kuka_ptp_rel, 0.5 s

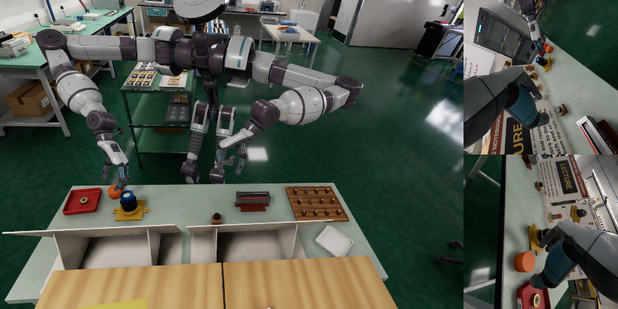R joints 127 60 -126 122 40 -27 13, 663 -195 81, 45 -15 -88, 34 94 1, 76, tips 21 10 153, 30 106 154, 6 106 154. L joints 86 83 -64 133 78 -46 -28, 582 285 211, 41 13 -90, -32 95 -1, 23, tips 22 -28 154, 22 -88 155, 9 -54 92. Torso joints 451. Camera 1249 416 826, -77 -15 -62, -24 97 7

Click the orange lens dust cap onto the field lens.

R: PTP_REL {A1 -3.49, A2 -0.69, A3 0.91, A4 -1.72, A5 -2.40, A6 0.67, A7 0.79}
R: GRIP(75.5)
L: PTP_REL {A1 0.02, A2 -0.11, A3 0.00, A4 -0.07, A5 -0.03, A6 -0.08, A7 0.03}
L: GRIP(23.2)
